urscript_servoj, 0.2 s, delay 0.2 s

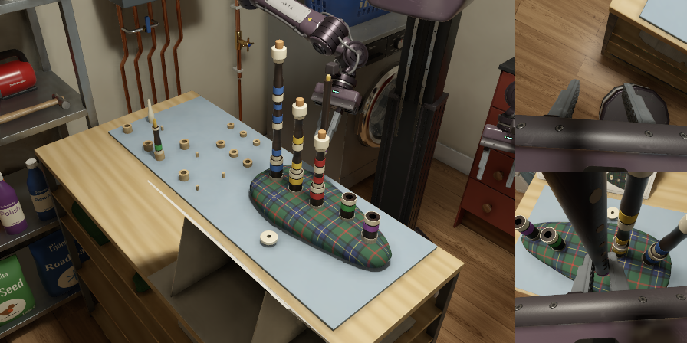R joints 58 34 -96 115 -37 -71 126, 452 -23 216, 67 10 -73, 14 -99 0, 17. L joints 59 97 -122 130 -8 -38 100, 260 352 141, 34 6 -94, 18 -98 0, 56. Torso joints 930. Base. Camera 1388 502 903, -63 -49 -60, -61 79 0
servoj([1.0171, 0.5935, -1.6723, 2.0095, -0.6502, -1.2318, 2.1981]) # right
rq_move(215) # right
servoj([1.0262, 1.6981, -2.1355, 2.2766, -0.1398, -0.6611, 1.7485]) # left
rq_move(125) # left
set_torso([0.930])
set_base([0.000, 0.000, 0.0000])

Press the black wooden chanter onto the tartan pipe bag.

servoj([1.0269, 0.3265, -1.5805, 1.7621, -0.7290, -1.1390, 2.1177]) # right
rq_move(255) # right
servoj([1.0264, 1.7000, -2.1350, 2.2798, -0.1409, -0.6628, 1.7480]) # left
